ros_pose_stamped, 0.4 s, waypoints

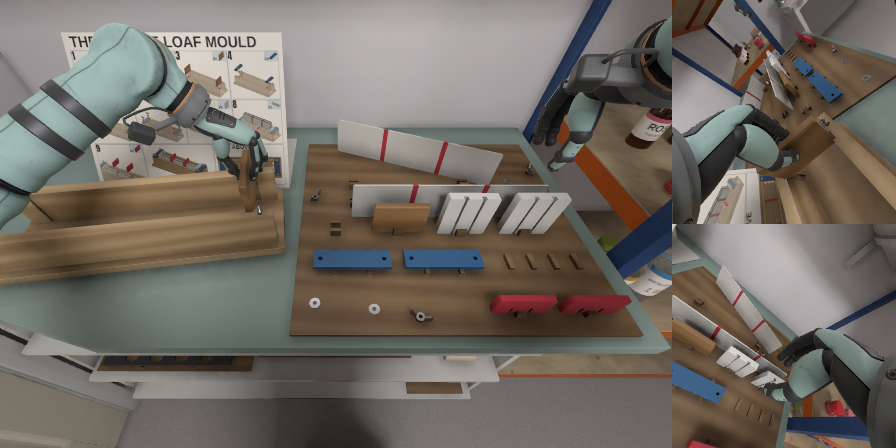R 466 -256 251, 1 0 -100, 98 -18 1, 36, tips 12 15 104, 18 64 105, 3 64 105. L 560 150 133, -3 -1 -100, -16 99 -1, 7, tips 13 -27 104, 18 -47 106, 3 -48 105. Base. Head 0 40. Camera 164 0 468, 65 0 -76, 0 -100 0
right_pose: {position: {x: 0.4656, y: -0.2557, z: 0.2511}, orientation: {x: 0.767, y: 0.642, z: 0.002, w: 0.002}}
right_gripper: {position: 0.0364}
right_thumb: {thumb_x: 0.0125, thumb_y: 0.0147, thumb_z: 0.1042}
right_index: {index_x: 0.0182, index_y: 0.0636, index_z: 0.1054}
right_middle: {middle_x: 0.0034, middle_y: 0.0638, middle_z: 0.1051}
left_pose: {position: {x: 0.5595, y: 0.1501, z: 0.1334}, orientation: {x: 0.078, y: -0.997, z: 0.005, w: 0.014}}
left_gripper: {position: 0.0075}
left_thumb: {thumb_x: 0.0126, thumb_y: -0.0272, thumb_z: 0.1044}
left_index: {index_x: 0.0177, index_y: -0.0468, index_z: 0.1058}
left_middle: {middle_x: 0.0035, middle_y: -0.0478, middle_z: 0.1052}
base: {forward: 0.0000, left: 0.0000, turn_left: 0.000}
head: {pan: 0.000, tilt: 0.699}

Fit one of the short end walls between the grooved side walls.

right_pose: {position: {x: 0.4658, y: -0.2555, z: 0.2510}, orientation: {x: 0.767, y: 0.642, z: 0.002, w: 0.002}}
right_gripper: {position: 0.0365}
right_thumb: {thumb_x: 0.0124, thumb_y: 0.0148, thumb_z: 0.1042}
right_middle: {middle_x: 0.0034, middle_y: 0.0639, middle_z: 0.1051}
left_pose: {position: {x: 0.5601, y: 0.1507, z: 0.0974}, orientation: {x: 0.082, y: -0.996, z: 0.005, w: 0.015}}
left_gripper: {position: 0.0000}
left_thumb: {thumb_x: 0.0138, thumb_y: -0.0394, thumb_z: 0.1008}
left_index: {index_x: 0.0170, index_y: -0.0384, index_z: 0.1026}
left_middle: {middle_x: 0.0037, middle_y: -0.0443, middle_z: 0.1036}
base: {forward: 0.0001, left: 0.0000, turn_left: 0.000}
head: {pan: -0.001, tilt: 0.699}
